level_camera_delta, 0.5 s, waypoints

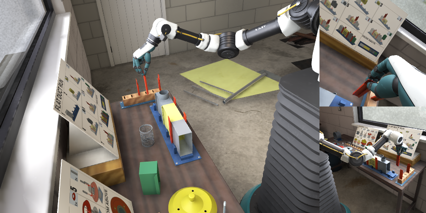R -130 527 1078, -3 99 -14, -97 -7 -25, 0, tips 15 43 124, 24 52 125, 6 53 124, -10 41 57, -22 41 52. Base. Camera 1521, -6 56 83, 99 10 0

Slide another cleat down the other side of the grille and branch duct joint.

R528467385499500502500t506536478i494480489m499483489r500502499l500500500 B500500500
